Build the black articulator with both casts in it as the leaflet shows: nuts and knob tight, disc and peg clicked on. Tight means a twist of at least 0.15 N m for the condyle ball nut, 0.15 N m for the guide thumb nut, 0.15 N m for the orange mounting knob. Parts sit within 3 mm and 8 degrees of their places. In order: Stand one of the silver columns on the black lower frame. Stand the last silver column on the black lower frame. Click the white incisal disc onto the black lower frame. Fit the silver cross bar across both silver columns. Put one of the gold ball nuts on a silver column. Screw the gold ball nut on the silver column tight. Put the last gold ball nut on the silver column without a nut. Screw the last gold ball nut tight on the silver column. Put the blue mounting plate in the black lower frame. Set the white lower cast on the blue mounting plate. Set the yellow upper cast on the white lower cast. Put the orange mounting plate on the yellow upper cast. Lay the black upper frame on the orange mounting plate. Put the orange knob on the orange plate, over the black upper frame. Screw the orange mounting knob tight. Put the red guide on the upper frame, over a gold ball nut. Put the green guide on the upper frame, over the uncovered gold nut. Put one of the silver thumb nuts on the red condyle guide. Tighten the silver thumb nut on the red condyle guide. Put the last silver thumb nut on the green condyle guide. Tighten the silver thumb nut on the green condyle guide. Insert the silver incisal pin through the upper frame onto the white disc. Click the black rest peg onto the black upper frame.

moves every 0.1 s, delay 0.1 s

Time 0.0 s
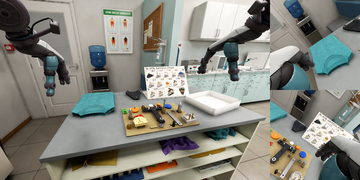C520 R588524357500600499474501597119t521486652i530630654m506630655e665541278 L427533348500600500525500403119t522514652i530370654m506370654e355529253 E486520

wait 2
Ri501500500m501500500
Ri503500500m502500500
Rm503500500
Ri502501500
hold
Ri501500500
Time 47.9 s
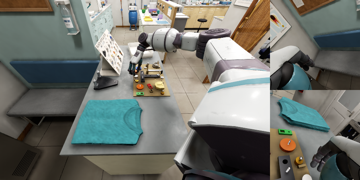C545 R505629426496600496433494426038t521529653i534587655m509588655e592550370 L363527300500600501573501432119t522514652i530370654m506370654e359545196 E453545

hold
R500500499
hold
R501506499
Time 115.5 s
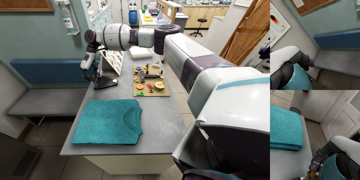C546 R429617392503600502439503421016t521539653i534575655m509576654e541548377 L363527300500600501573501432119t522514652i530370654m506370654e359546196 E453545

R500499499500546503500
R500500499500541503500e537485498
R501500499500536502500
R501499499501533502500
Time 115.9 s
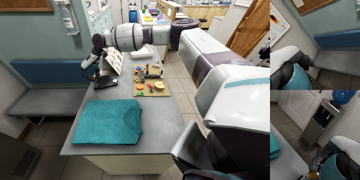C545 R430617392502600500404502471016t521539653i534575655m509576655e559542377 L363527300500600501573500432119t522514652i530370654m506370654e359546196 E453545

R500500499501531502500
R500499499501530502500
R500499499500530501500
R500500499500530500500
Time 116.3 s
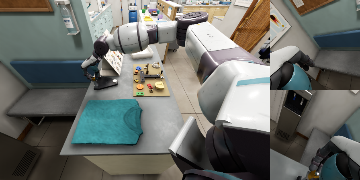C545 R430617392501600500401501514016t521539653i534575655m509576655e565537377 L363527300500600501573500432119t522514652i530370654m506370654e359546196 E453545

R500499499501531500500
R499499499501533500500
R499499499502536501500
R499499499502538501500e480499502
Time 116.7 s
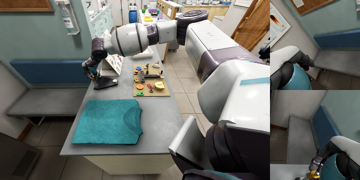C545 R430617391501600499417501555016t521539653i534575655m509576655e565535377 L363527300500600501573500432119t522514652i530370654m506370654e359546196 E453545

R499499499501544500500
R498499500501550500500e457498502
R498499499501554500500
R498499499502553499500e444500499
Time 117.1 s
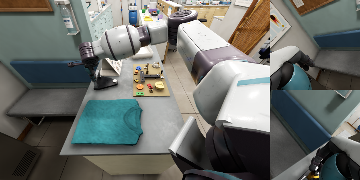C546 R429617391499600499465500594016t521539653i534575655m509576655e555536377 L363527300500600501573501432119t522514652i530370654m506370654e359546197 E453545

R499500499501545498500
R498499499501533498500
R499499499501519499500
Re488497498
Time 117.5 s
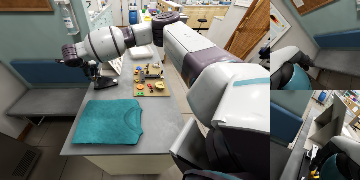C545 R429617391500600500521500598016t521539653i534575655m509576655e538537377 L363527300500600501573500432119t522514652i530370654m506370654e360546196 E453545

hold
hold
R500501500500500499500
hold
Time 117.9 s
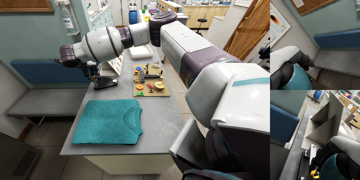C545 R429617391500600501524499597016t521539653i534575655m509576655e534536377 L363527300500600501573501432119t522514652i530370654m506370654e359546197 E453545

R500500500t502511497i499494498m499495498
Rt500502500i500499500m500499500
Rt500499500i500501500m500501500
R500498499
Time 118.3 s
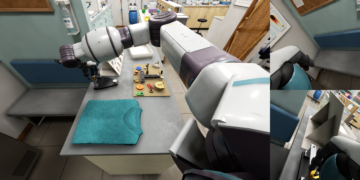C546 R429617391501600501524499597018t521538653i534576655m509577655e534536376 L363527300500600501573501432119t522514652i530370654m506370654e359546196 E453545

R500498499499500500500t500500499i500501500m500501500
Rt500499500i500501500
R500499500500497500500t500496500i500504500m500504500
R500499500500490500500t500493500i499508499m500508499
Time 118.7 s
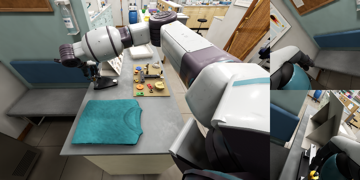C545 R429616391501600500524500597021t521536653i534578655m509578655e534536376 L363527300500600501573501432119t522514652i530370654m506370654e359546196 E453545

R500499500500481500500t500495500
R501500500499471500500m500503500e531498503
R502500500499461500500
R502500501499452501500e550498501
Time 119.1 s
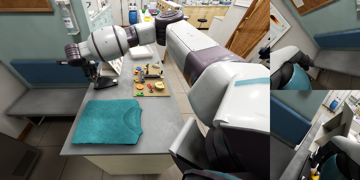C545 R429616391502600500493500600034t521531653i533585654m509585655e541535377 L363527300500600501573500432119t522514652i530370654m506370654e359546196 E453545

R502499501499448501500
R502499501500451501500e543496498
R502501500499456501500e533493497
R500501500498460502500
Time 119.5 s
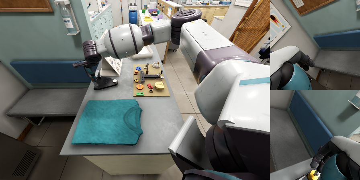C545 R430616391503600501432501573034t521531653i533585654m509585655e558534377 L363527300500600501573501432119t522514652i530370654m506370654e359546196 E453545

R499499501498465502500
R501502501498468501500
R500500502499470501500
R500499502499470501500e502502500
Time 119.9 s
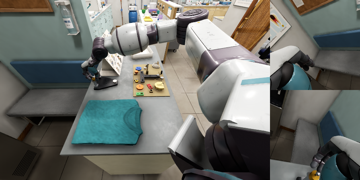C545 R429617391502600500405502532034t521531653i533585654m509585655e565534377 L362528300500600501573501432119t522514652i530370654m506370654e359546196 E453545

R500500501499470501500
R500500501499470500500e494518502
R499500500499470500500
R500501500498468500500
